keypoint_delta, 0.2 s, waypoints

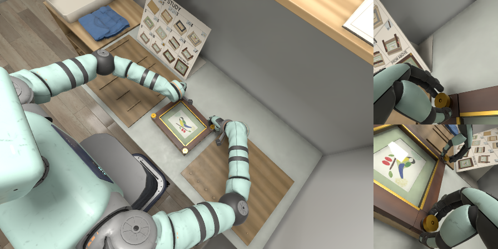R 202 817 297, 1 100 -2, -46 2 89, 27, tips 12 19 105, 20 59 105, 6 59 105. L 42 814 475, 1 100 -1, -27 0 -96, 26, tips 12 -20 104, 20 -59 106, 6 -59 106. Base. Camera 871, 8 93 35, 100 -8 0

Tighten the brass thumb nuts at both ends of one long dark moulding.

R500498499506501519489499490t500506500i500497501m500495501 L501501500501500506492500494t500495500i500506500m500506500 B500500500
